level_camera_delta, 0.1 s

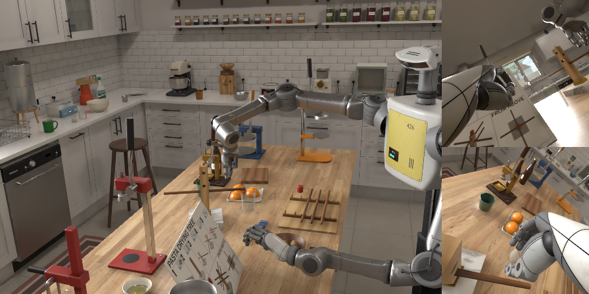R 3 733 1871, -7 99 -10, 18 12 98, 34, tips 14 26 134, 26 76 135, 7 76 135, -11 43 71. L 87 828 1395, -66 57 49, 52 81 -25, 0, tips 27 -88 110, 25 -99 118, 5 -91 120, -14 -84 114. Base. Camera 942, -1 31 95, 100 4 0

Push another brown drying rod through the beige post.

R556505529500528498499t501501500i500501500m500500500r500500500 L500500500500500500500t500498498i500504499m500500500r500500500 B500500500
